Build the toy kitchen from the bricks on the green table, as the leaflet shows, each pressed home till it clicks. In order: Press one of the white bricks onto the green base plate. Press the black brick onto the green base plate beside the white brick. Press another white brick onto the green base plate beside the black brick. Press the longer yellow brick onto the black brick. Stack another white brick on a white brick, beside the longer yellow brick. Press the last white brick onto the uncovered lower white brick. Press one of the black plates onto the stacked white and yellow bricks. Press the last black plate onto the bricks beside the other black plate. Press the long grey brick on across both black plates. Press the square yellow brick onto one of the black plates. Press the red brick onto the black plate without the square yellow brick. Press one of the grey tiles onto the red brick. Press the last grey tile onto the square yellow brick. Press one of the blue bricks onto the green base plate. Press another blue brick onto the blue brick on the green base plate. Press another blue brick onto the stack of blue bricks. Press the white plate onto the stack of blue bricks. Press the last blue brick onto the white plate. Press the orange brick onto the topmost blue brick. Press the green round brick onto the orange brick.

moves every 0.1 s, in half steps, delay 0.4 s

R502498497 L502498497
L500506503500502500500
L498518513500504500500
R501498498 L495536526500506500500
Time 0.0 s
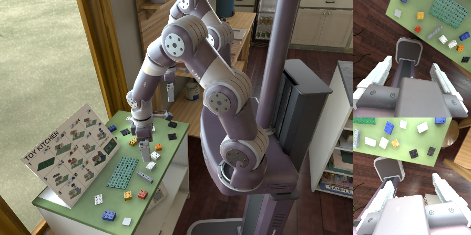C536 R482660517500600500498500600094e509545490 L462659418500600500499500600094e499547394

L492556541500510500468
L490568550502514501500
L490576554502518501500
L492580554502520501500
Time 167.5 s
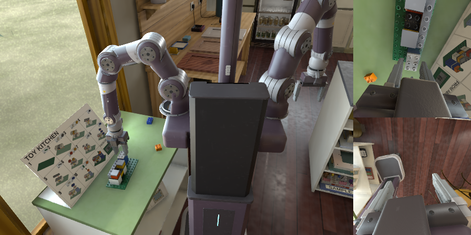C536 R641660492501600500599499488094e611544470 L418714474499600500403499523041e433589472

L526506599
Re502500501 L526506599500498500500e534514568
L527508597
L529512596503496500500
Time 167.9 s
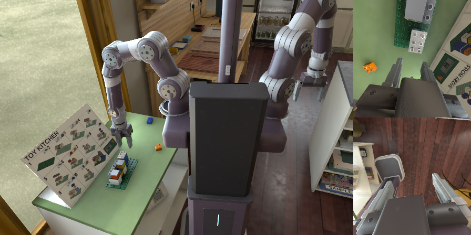C536 R641660492501600500599499488094e611544470 L421714487500600500403500523046e435589481

L530514594503496500500
L531516595503496500500
L530516597503496500500
L531516595503496500500
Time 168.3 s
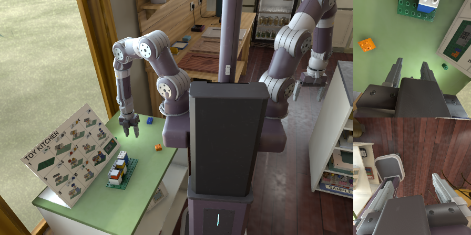C536 R641660492500600500599500488094e611544470 L428716511500600499402500522046e444593500

L533516594
L531514593502496501500
L529512589
L527512577501498498500
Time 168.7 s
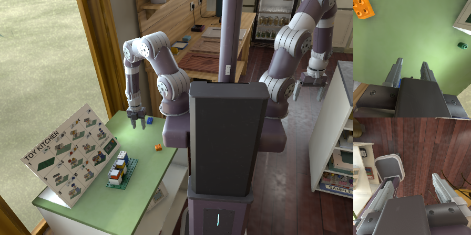C536 R641660492501600500599499488094e611544470 L435720532500600499402500519046e451599513

L520512557
L513508537503498500500
L506504519
hold
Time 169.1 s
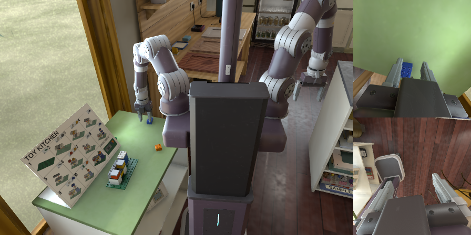C536 R641660492501600500599500488094e611544470 L442723552499600499401499516046e458606522

hold
hold
hold
hold
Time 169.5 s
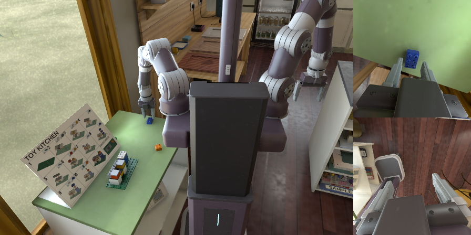C536 R641660492500600500599500488094e611544470 L444725559500600499401500515046e459609525

L500498497
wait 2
L502512497500502500500
L502524497
L501524498
L500518500
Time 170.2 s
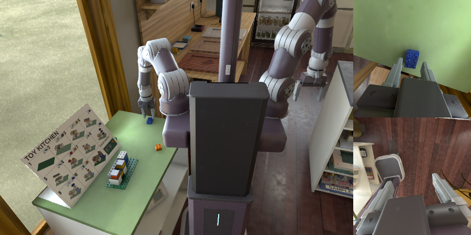C536 R641660492500600500599500488094e611544470 L444725559500600500401500515046e459609524

L500516500
L500512500
L500508497
hold
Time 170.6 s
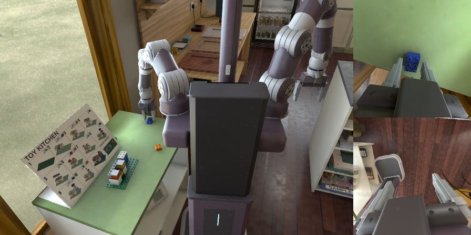C536 R641660492500600500599500488094e611544470 L444730559500600500401500516046e459614525

L501500498
L501500498500500500460
L500498497500500500460
L500498497500500500467
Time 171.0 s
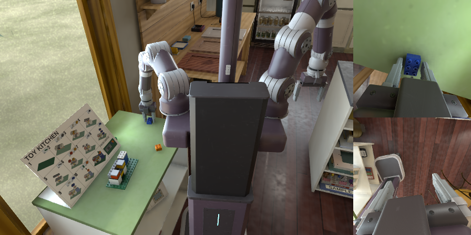C536 R641660492500600500599500488094e611544470 L444733559500600500401500516046e459616525

hold
L500496500
L500490497
L497484488
